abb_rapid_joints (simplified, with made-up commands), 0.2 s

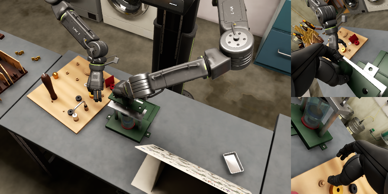R joints 52 48 -96 113 14 -53 72, 438 -127 72, 0 0 -100, 94 34 0, 50, tips 13 8 104, 20 70 105, 5 70 105, -8 34 56, -18 33 50. L joints 85 30 -105 85 124 -55 -71, 488 38 207, 0 0 -100, 35 94 0, 29, tips 12 -18 104, 20 -59 106, 5 -60 105, -8 -35 47, -18 -35 43. Torso joints 803. Base. Camera 964 340 985, -53 -25 -81, -45 89 2
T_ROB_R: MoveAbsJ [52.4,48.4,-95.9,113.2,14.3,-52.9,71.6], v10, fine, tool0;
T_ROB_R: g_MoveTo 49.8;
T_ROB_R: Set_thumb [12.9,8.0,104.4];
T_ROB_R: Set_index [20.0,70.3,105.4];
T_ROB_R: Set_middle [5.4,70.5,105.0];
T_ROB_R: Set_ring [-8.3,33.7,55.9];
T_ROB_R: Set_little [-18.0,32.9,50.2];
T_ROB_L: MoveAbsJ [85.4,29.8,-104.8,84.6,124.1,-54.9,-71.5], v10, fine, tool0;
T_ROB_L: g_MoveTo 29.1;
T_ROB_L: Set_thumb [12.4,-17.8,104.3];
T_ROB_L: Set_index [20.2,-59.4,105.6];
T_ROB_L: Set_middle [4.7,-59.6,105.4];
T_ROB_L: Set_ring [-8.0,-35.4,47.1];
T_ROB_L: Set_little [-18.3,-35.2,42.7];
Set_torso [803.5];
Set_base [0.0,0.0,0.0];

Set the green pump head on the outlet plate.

T_ROB_R: g_MoveTo 50.2;
T_ROB_R: Set_thumb [13.0,7.7,104.4];
T_ROB_R: Set_index [19.9,70.1,105.4];
T_ROB_R: Set_middle [5.4,71.1,105.0];
T_ROB_R: Set_ring [-8.4,33.7,55.9];
T_ROB_R: Set_little [-17.9,32.9,50.3];
T_ROB_L: MoveAbsJ [84.1,31.0,-104.1,85.0,124.6,-53.0,-71.1], v30, fine, tool0;
T_ROB_L: g_MoveTo 14.1;
T_ROB_L: Set_thumb [14.7,-36.6,99.7];
T_ROB_L: Set_index [19.0,-49.0,103.3];
T_ROB_L: Set_middle [5.4,-49.6,102.2];
T_ROB_L: Set_ring [-8.1,-35.5,46.9];
T_ROB_L: Set_little [-17.8,-34.4,43.3];
